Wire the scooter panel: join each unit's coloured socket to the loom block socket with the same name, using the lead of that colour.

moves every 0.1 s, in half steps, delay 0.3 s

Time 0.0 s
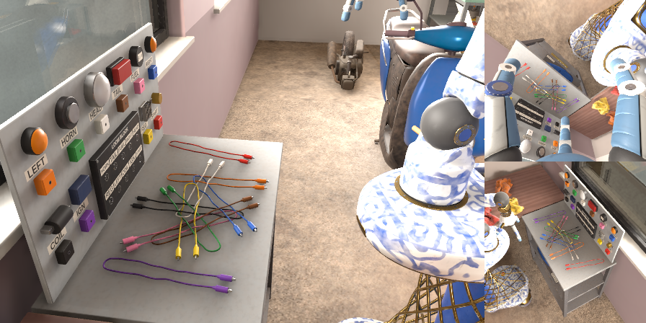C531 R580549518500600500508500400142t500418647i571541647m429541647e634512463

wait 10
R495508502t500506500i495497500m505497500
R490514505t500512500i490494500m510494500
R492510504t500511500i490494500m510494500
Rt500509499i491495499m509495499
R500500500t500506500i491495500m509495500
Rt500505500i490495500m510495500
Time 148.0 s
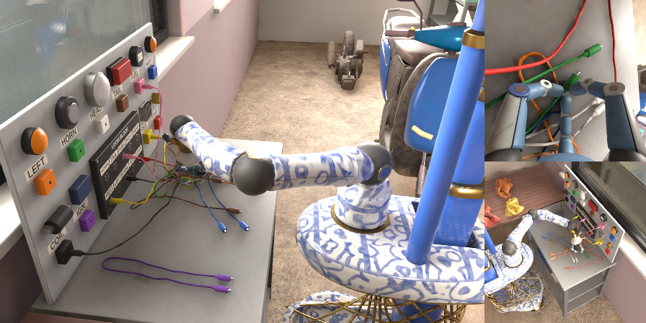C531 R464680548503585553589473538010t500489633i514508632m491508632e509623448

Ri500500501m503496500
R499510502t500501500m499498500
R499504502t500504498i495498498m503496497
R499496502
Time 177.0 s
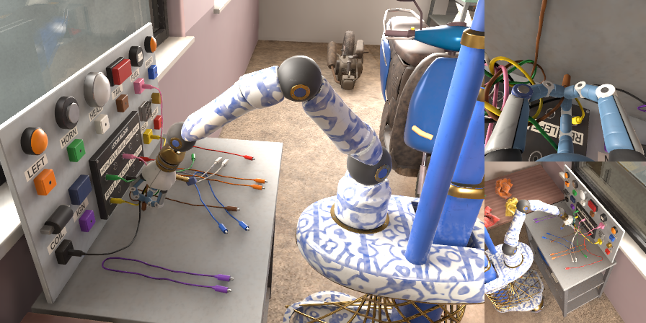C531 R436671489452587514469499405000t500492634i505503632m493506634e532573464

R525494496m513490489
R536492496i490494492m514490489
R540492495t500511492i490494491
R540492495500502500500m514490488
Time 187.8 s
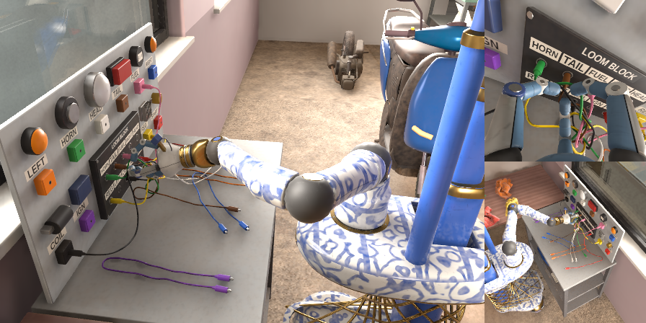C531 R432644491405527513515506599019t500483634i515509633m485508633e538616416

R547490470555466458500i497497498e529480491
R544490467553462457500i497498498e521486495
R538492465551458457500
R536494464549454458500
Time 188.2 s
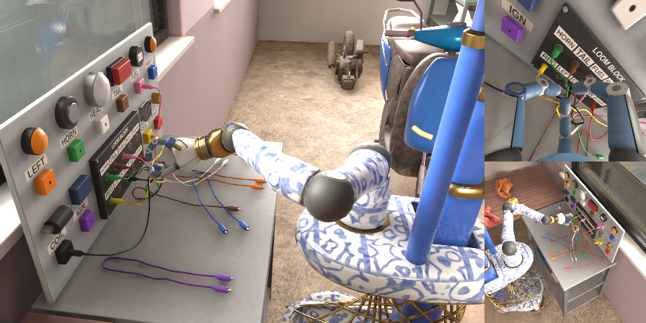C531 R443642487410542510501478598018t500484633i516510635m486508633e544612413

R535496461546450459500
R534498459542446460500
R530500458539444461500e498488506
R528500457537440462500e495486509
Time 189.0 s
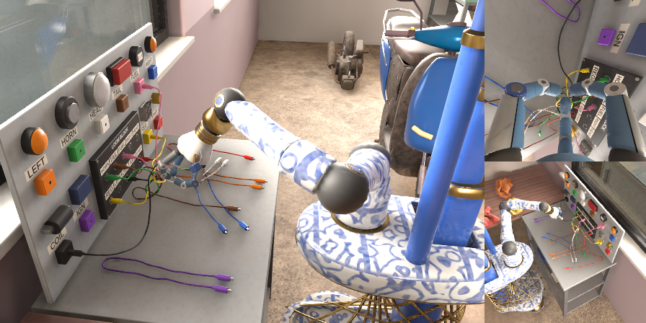C531 R459642470444583500424448538015t500485633i514508633m486508633e549607412

R524510456514432467500e487478519
R522512455509430467500e484478520
R522514455505428468500e482480521
R522516457500428470500e487462529
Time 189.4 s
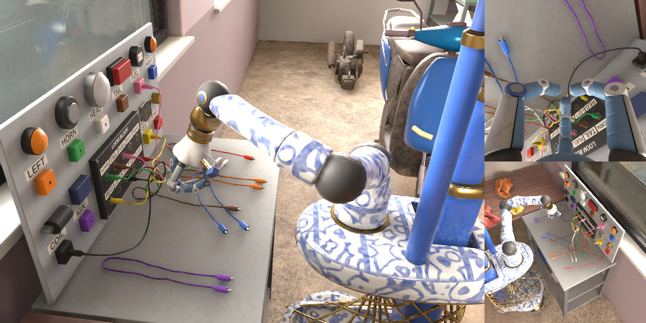C531 R466644459471596494406471481015t500485633i514508633m486508633e547601416

R519518458495430471500e489452538
R519518458491430471500e483456543
R517522457487428472500e476464544
R517526457482428472500e470468549
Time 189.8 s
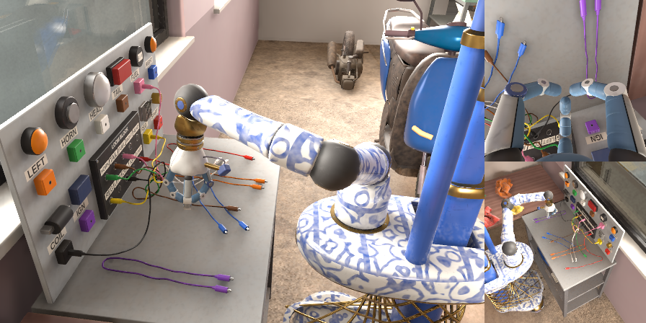C531 R471647451495599490421490439015t500485633i514508633m486508633e545597419

R516528461477432475500e462482546
R515532459473434475500e459494545
R515542457472438477500e456506540
R519552454471444479500e458518528
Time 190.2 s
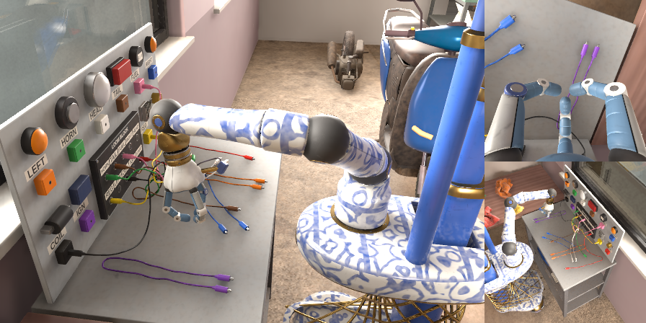C531 R476652440526595485467494406015t500485633i514508633m486508633e538588431

R515560459479464486500
R512564466487482493500
R505552479
R503534492
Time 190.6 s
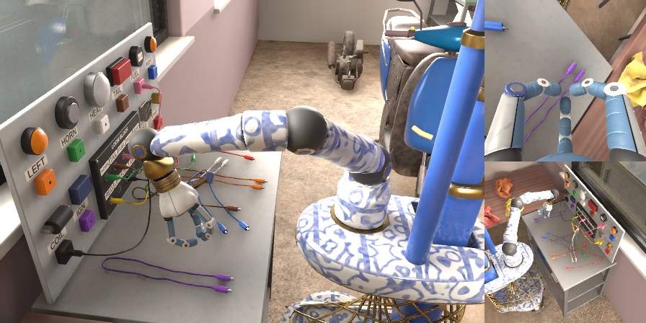C531 R480661431547586483507477403015t500485633i514508633m486508633e530592436

R500516500
hold
hold
hold
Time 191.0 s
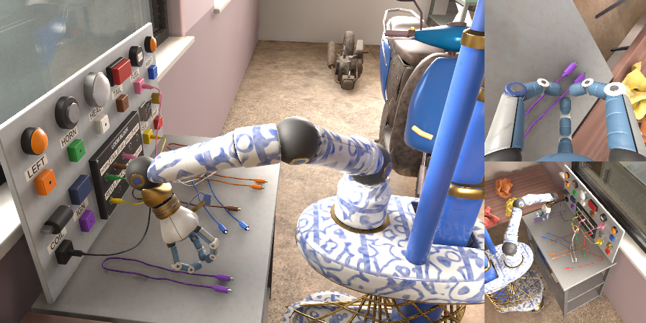C531 R482671427550585482511473404015t500485633i514508633m486508633e528595435

hold
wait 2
R514512496501500498500
R528524493
R532532492e518500479
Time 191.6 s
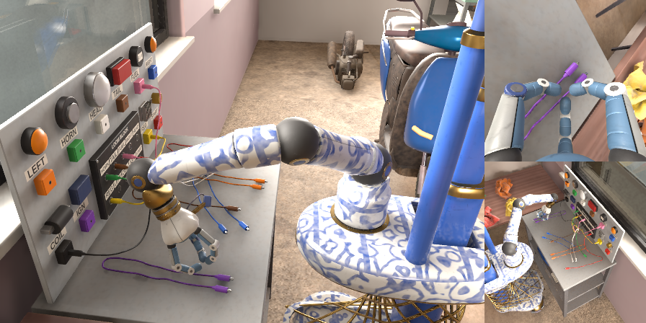C531 R481671427549585482511473404015t500485633i514508633m486508633e529595435

R527534495500498500500
R516532497
R507526498t500503500i497498500m503498500
R502516501t500505500i496497500m505497500
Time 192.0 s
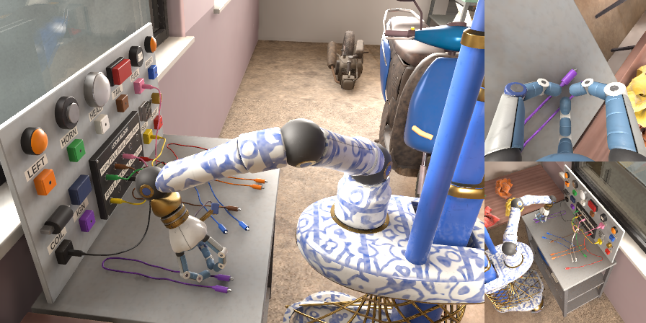C531 R487677426550585482511473404015t500485633i514508633m486508633e532595432

R500514500i499500500
R500516500t500505500i499500500m504496499
R500516500t500499499i499501500m504496499
Rt500498500i500501501m504495500
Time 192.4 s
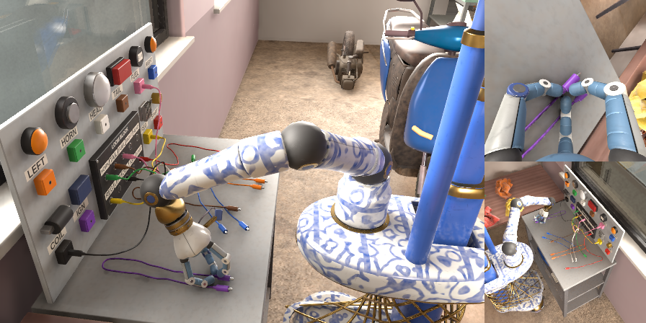C531 R488680426550585482511473404011t500488633i515507632m490508633e531596431

Ri501501501
Rm503495500
Rt500501500i499500500m501496498
R503504499t500503499i496498499m503495496
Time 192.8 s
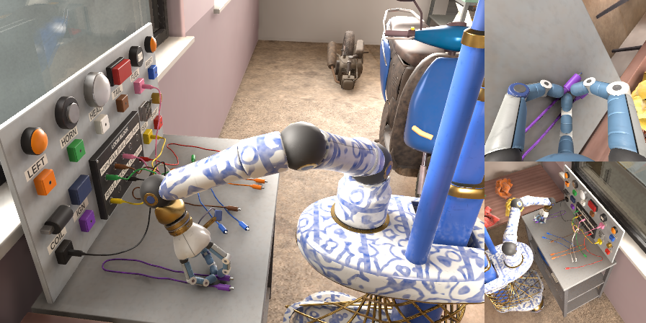C531 R488681426550585482511473404009t500489632i516509631m495506633e531596431

R503496499
R503486499
R502478501t500503498i497499499m504495496
R500472500t500504498i497499499m505495495
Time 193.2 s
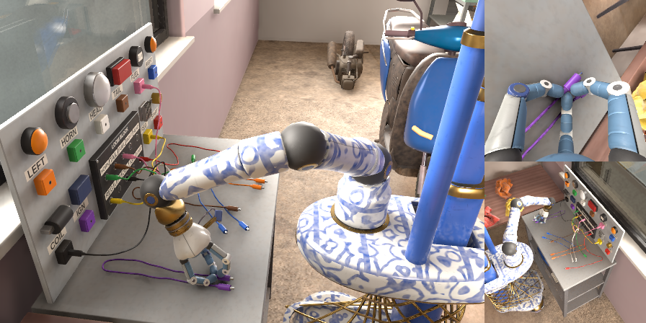C531 R488680426550585482511473404007t500489632i514508630m495505633e532595431

R498470499i497499499m506494495e506492500
R500470500t500505497i497498499m507494494
R500472500t500505497m507493494
R499480502t500506497i498499499m507493494
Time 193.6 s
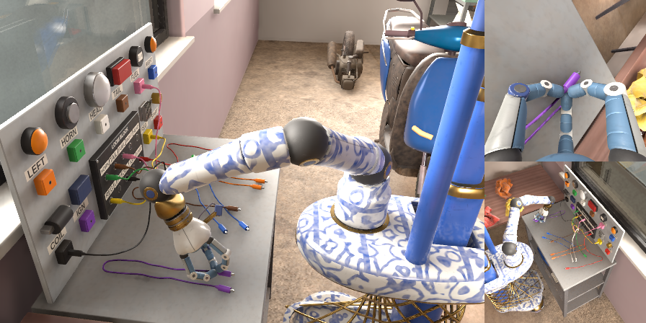C531 R488675426550585482512473404004t500489632i511506629m495505633e533593432

hold
R500500500
hold
R500498500t500506496i497498498m509492492
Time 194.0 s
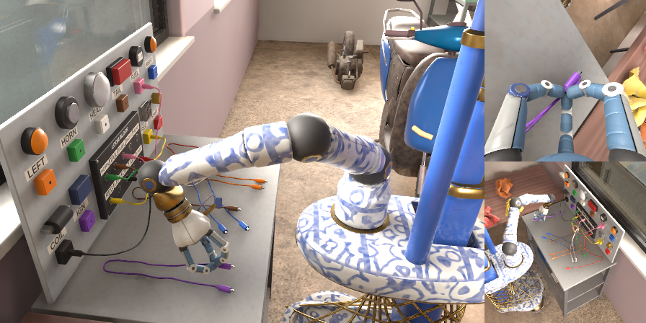C531 R488671426550585482511473404003t500490632i510506629m496506633e534591433

R501486503t500507496i496498498
R502472507502502501500
R505452523504510501500m509491492
R504438542508520503500m510491492e523464514
R503436558514538507500t500507495
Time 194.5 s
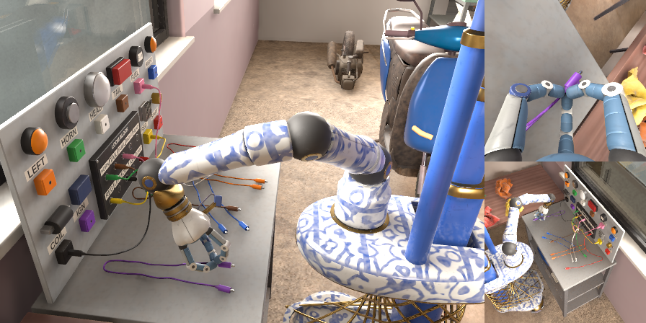C531 R488668426550585483511474404002t500491632i509505629m496506633e534590433

R501448562522554510500t500508495i495497497m511490491
R499458563522562510500t500510493i493496495m513489488
R497464563522566510500t500511492i491495493m515488486e534470506
R495468562518568509500t500513491i489495492m517487484e531478502
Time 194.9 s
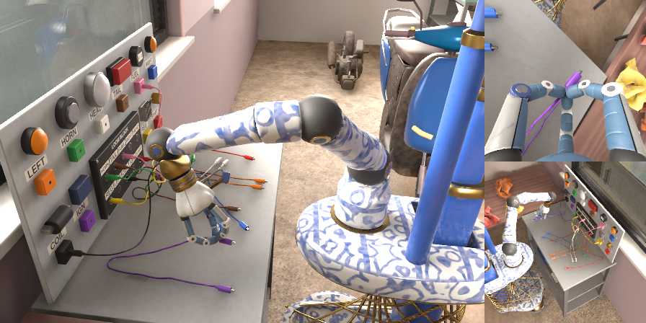C531 R489656437541589479486483402002t500491633i510505630m496506634e541581437

R493470561516570508500t500514490i488495491m518486482e528480506
R492474565512570508500t500515489i487495490m520485480e523482506
R490474564508570507500t500515488i486495489m520484479e520486505
R490476564506570506500e513490505
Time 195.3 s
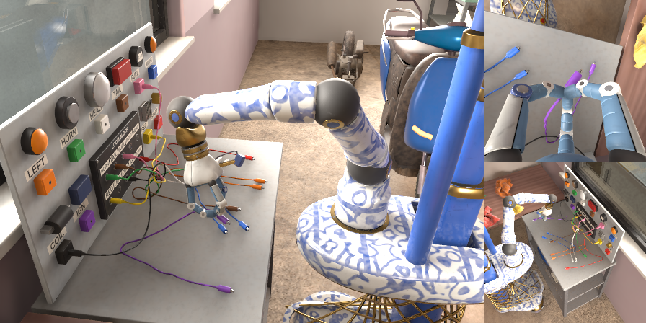C531 R487650448525594476447492416000t500492633i508502629m496506634e546576438

R488478564504570506500t500515488e509492503
R486480563500570506500e503496503
R484482562495570507500e497498503
R482484564492572506500e492500506
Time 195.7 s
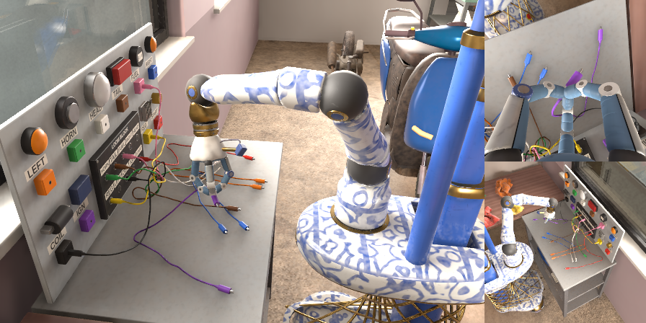C531 R485645462507596473412493454000t500493633i508502629m497507634e550573440

R482484564490570505500e488500509
R480486563487568506500e485502512
R478486562483568505500e482502515
R474488561482568504500e477502517
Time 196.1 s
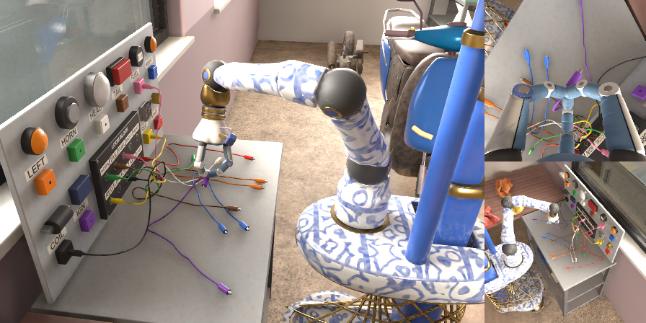C531 R480641477485594470401488512000t500493633i508502629m497507634e549572442

R472490560477568505500e476502521
R471492558475566506500e474502525
R469494559473564505500e474502527
R467496558469562504500e472502530
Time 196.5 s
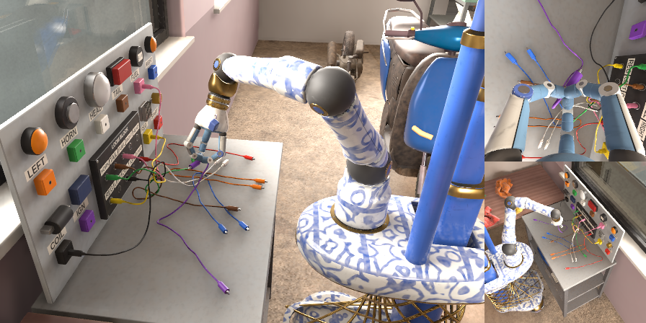C531 R474638490467589469420491559000t500493633i508502629m497507634e544572446

R465496558466562505500e471504534
R458498559464560506500e468506537
R451504561464556506500e461512544
R434512568471542505500e446524555
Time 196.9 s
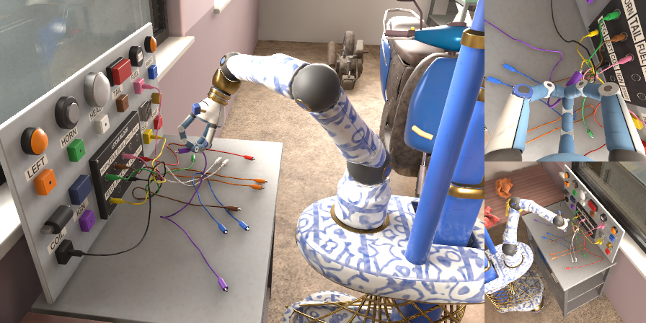C531 R467637501452582469451504587000t500493633i508502629m497507634e539573450

R418522569482526504500e435538564
R414540557491512501500e432548559
R418554539e439556546
R432566518501500503500e449554529
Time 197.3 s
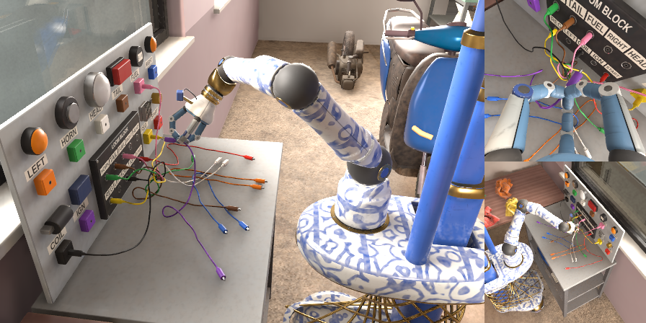C531 R455638515439573470483525595000t500493633i508502629m497507634e530576460

R453572502e464546513
R471570492m520483478e475536500
R484562486e482528491
R492550487e488522492
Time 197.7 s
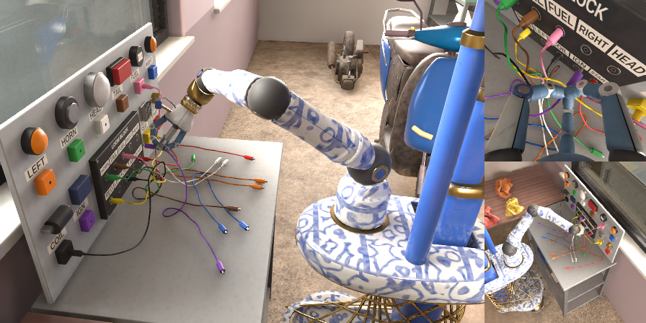C531 R439650522438572470487528595000t500493633i508502629m498507634e517587471

R496540488t500512491i490497493m516485484e493516491
R499526491t500511492m515485485e496510494
R500516494e498506495
hold
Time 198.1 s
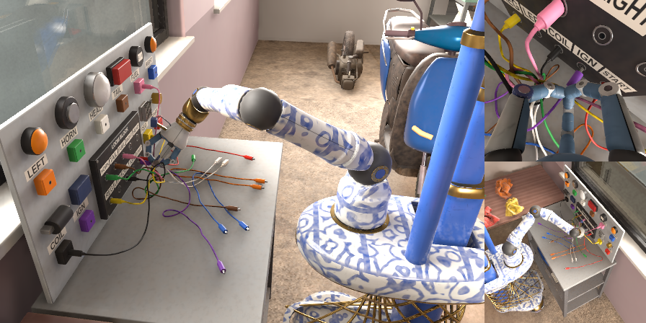C531 R436662520437572470486527595000t500493633i508502629m498507634e513593471

Rt500513490i488496491m516484482
Rt500514489i487495490m518483480
Rt500515488i485495488m520482478
hold
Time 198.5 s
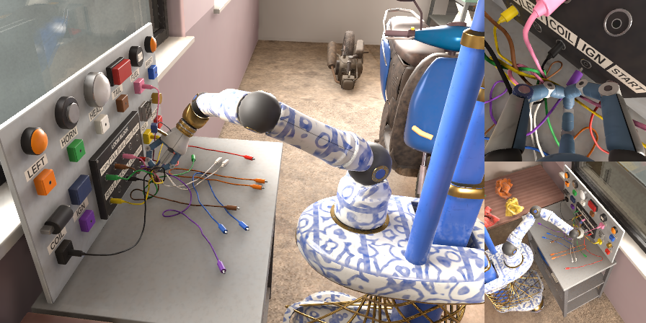C531 R436665519437572470486527595000t500493633i508502629m498507634e512595470

hold
Rt500515488
Ri485494488
hold
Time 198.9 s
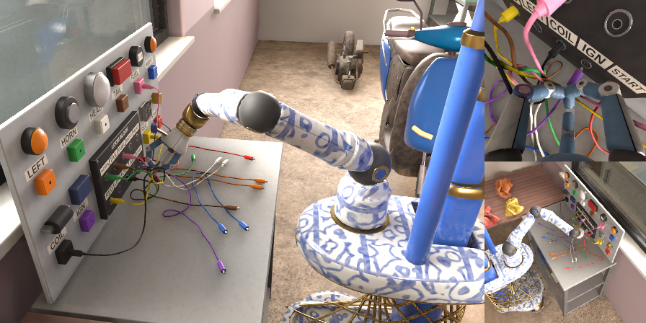C531 R436665519437572470486527595000t500494633i509502630m499508634e512595470

hold
hold
Rt500513490i485495489m516483481
Rt500511492i489498492m512485485
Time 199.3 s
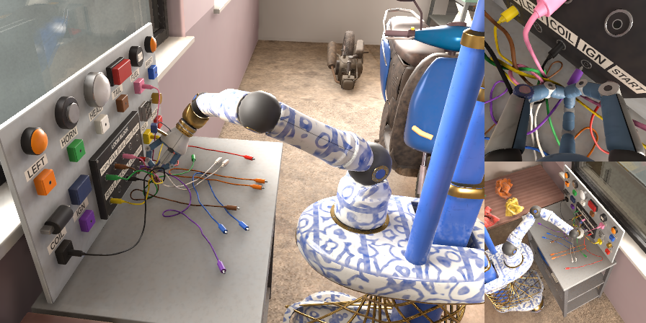C531 R436665519437572470486527595000t500494632i509501630m501507634e512595470

hold
hold
hold
Ri488498492
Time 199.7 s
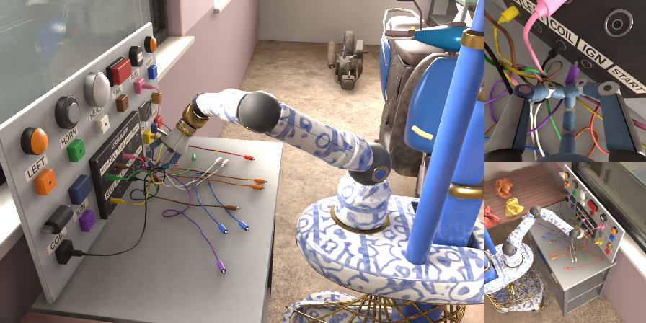C531 R436665519437572470486527595000t500494633i509501630m502507634e512595470

hold
hold
R501500498496504494500
R501500498489508488500
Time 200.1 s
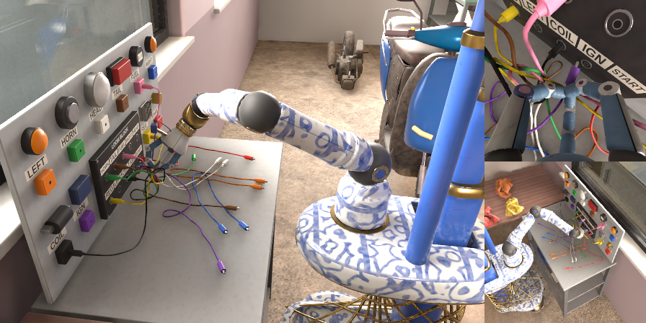C531 R436665519437572470486527595000t500494633i509501630m502508634e512595470

R501498498480516478500
R501498498473522469500
R501498498472524465500t500512491i487497491m513484484
R499498497475522468500e488516521
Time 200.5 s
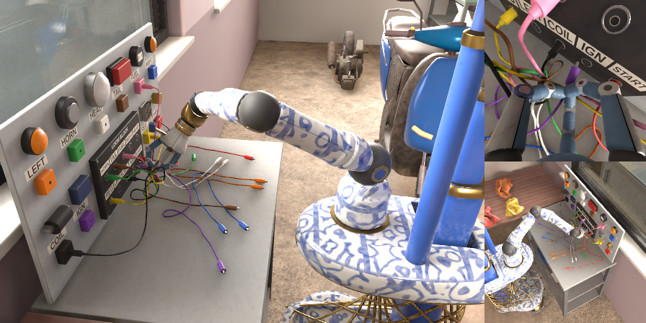C531 R436665519441574469492533594000t500494633i509501630m502508634e512595470

R501498498483518475500i488498492m512485485
R501498498490510486500i487497491m513484484
R501498498496504494500i488498492m512484485
hold
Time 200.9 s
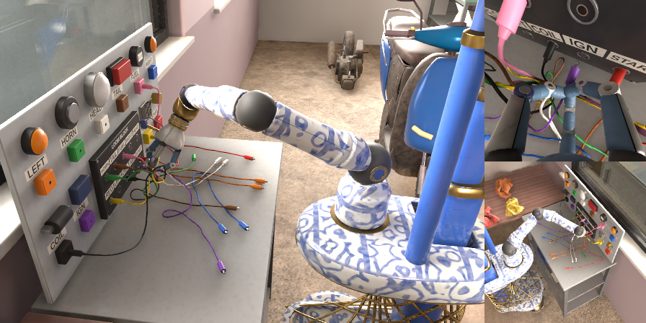C531 R436665518453581463517549586000t500494633i509501630m502508634e511596475

hold
hold
hold
hold
hold
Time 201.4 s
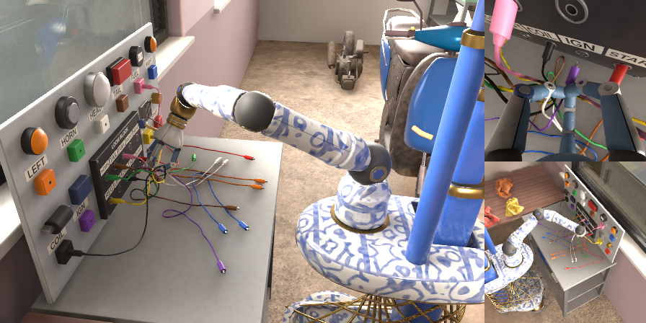C531 R437665518456582462522550584000t500494633i509501630m502508634e510597476

R496502501498502499500
R491502501
R489502500498502499500
R489502500500504500500
R489500500
R491500501
R491500501
